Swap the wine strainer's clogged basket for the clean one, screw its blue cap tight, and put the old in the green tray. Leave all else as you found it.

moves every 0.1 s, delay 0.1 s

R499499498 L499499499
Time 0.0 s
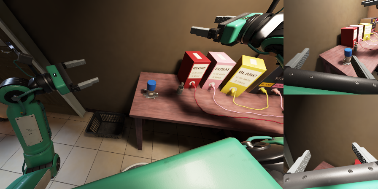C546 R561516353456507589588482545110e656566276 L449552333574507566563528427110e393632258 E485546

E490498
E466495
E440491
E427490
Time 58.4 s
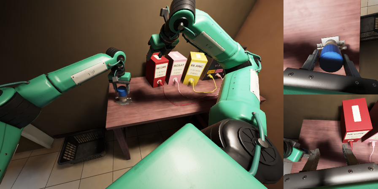C543 R518547366474580554590500543059e612549341 L473596352500600499400500503062e410551284 E466543

L500500499500442500500
L500499499500441500500
L499499499500441500500
L500499498500442500500
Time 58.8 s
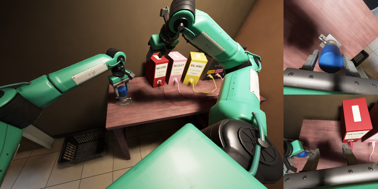C543 R518548366474580554590500543059e612549341 L473596352499600499443499418062e410552284 E466543

L500499498500442500500
L500499499500442500500
L499499499500442500500
L500499498500442501500
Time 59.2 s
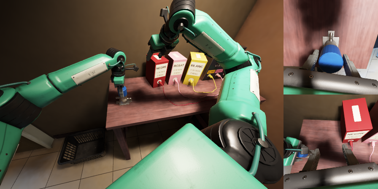C543 R518548366474580554590500543059e612549341 L473596352500600499528499404062e410552284 E466543

L500499498500441501500
L500499498500441500500
L499499499500442500500
L499499499500442500500
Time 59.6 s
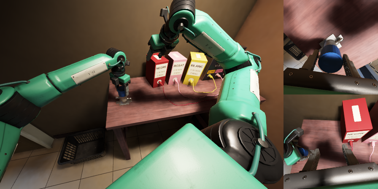C543 R518548366474580554590500543059e612549341 L473596352500600499593500462062e410551284 E466543

L500499498500442501500
L500499498500442501500
L500498499500443500500
L500498499500453500500
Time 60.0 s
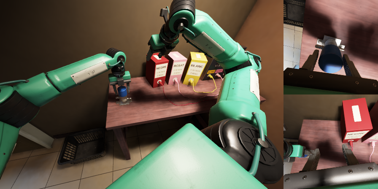C543 R518548366474580554590500543059e612549341 L473596352499600499592501538062e410550284 E466543

L500499499500466500485
L500499498500484500500
L499499498500501500500
L500499499500518500500
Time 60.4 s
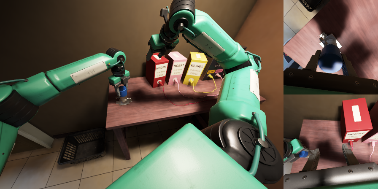C543 R518548366474580554590500543059e612549341 L473596352500600499562501579052e410549284 E466543

L500499499500532500500
L500499499500544500500e501506500
L500499499501553499500
L500499499500558499500
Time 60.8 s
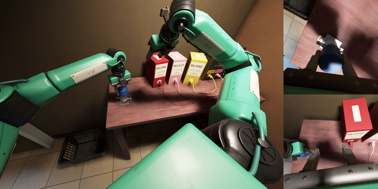C543 R518548366474580554590500543059e612549341 L473596352499600499589501545052e410550284 E466543

L500499499500559499500
L500499499500558499500
L500499499500558499500
L500499499500558499500
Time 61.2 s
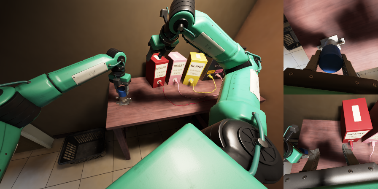C543 R518548366474580554590500543059e612549341 L473597352499600499586501449052e410551285 E466543

L500499499500558499500
L500499499500559499500
L500499499499559499500
L500499499499558499500
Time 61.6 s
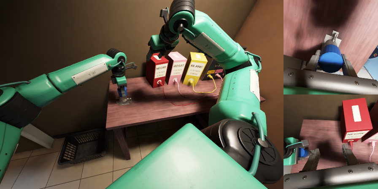C543 R518548366474580554590500543059e612549341 L473597352499600500514500401052e410551285 E466543

L500499499499558499500
L500499499499559499500
L500499499499559499500e501506500
L500499499499558499500
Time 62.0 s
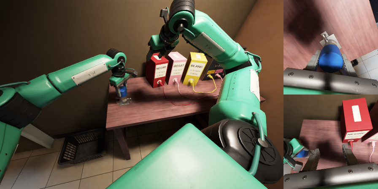C543 R518548366474580554590500543059e612549341 L473597353499600500440500420052e410552284 E466543

L500499499499558500500
L500499499499558500500
L500499499499556500500
L500499499499547500500
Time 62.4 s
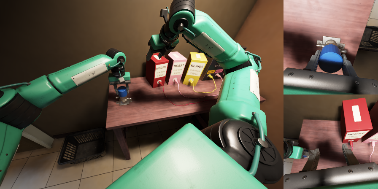C543 R518548366474580554590500543059e612549341 L473597352500600500400500507052e410553284 E466543

L500499499499535500500
L500499499499520500500
hold
hold
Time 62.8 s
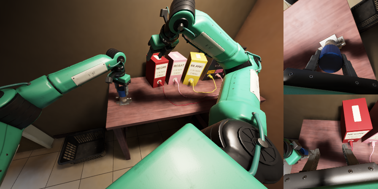C543 R518548366474580554590500543059e612549341 L473597352500600500413500549052e410553285 E466543

hold
L500499499500500500500
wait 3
L500499499500497500510
L500499499499491500500
L500499499499480500500
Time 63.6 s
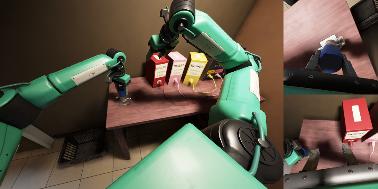C543 R518548366474580554590500543059e612549341 L473597352500600500411500546062e410553285 E466543

L500499498500469500500
L499499498500456501500
L499499498500446501500
L500499499500443500500
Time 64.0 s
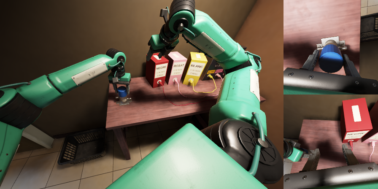C543 R518548366474580554590500543059e612549341 L473597352499600499400499492062e410552285 E466543

L500499499500442500500
L500499498500441500500
L500499498500442500500
L499499498500442500500
